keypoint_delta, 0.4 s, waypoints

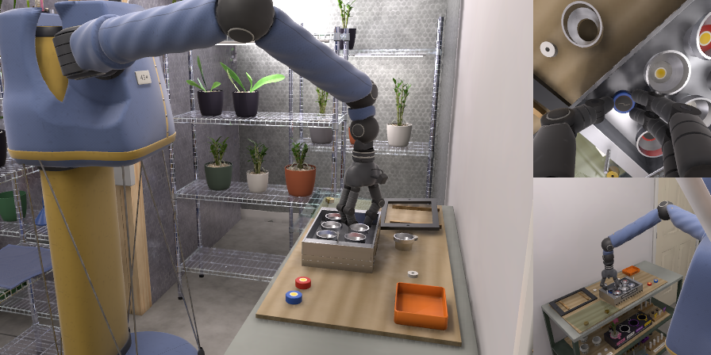R 258 486 1329, 0 100 -1, -87 0 -49, 24, tips 0 -24 176, 15 23 177, -15 22 178. Base. Camera 551, 0 26 97, 100 1 0

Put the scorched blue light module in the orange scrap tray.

R501436493486500494513500508t500507498i500495499m500495499 B500500500
